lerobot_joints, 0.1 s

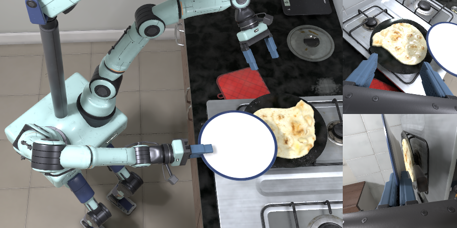R joints -12 26 27 114 162 30 71, 413 176 215, 61 78 -13, -8 -10 -99, 8. L joints 29 5 -22 62 43 74 110, 365 517 326, 74 -18 -65, -22 -98 2, 82. Torso joints 251. Camera 788 -464 1617, -34 40 -85, 75 67 2
{"right_j1.pos": -11.9, "right_j2.pos": 26.5, "right_j3.pos": 26.8, "right_j4.pos": 113.8, "right_j5.pos": 161.9, "right_j6.pos": 29.7, "right_j7.pos": 70.6, "right_grip.pos": 9, "left_j1.pos": 29.0, "left_j2.pos": 4.6, "left_j3.pos": -21.5, "left_j4.pos": 61.6, "left_j5.pos": 42.7, "left_j6.pos": 74.0, "left_j7.pos": 109.6, "left_grip.pos": 88, "t1.pos": 251.5}

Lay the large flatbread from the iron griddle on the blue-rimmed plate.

{"right_j1.pos": -24.2, "right_j2.pos": 27.2, "right_j3.pos": 19.8, "right_j4.pos": 117.1, "right_j5.pos": 163.3, "right_j6.pos": 35.0, "right_j7.pos": 72.1, "right_grip.pos": 0, "left_j1.pos": 24.4, "left_j2.pos": 10.1, "left_j3.pos": -18.7, "left_j4.pos": 55.3, "left_j5.pos": 41.6, "left_j6.pos": 74.2, "left_j7.pos": 112.0, "left_grip.pos": 88, "t1.pos": 251.5}
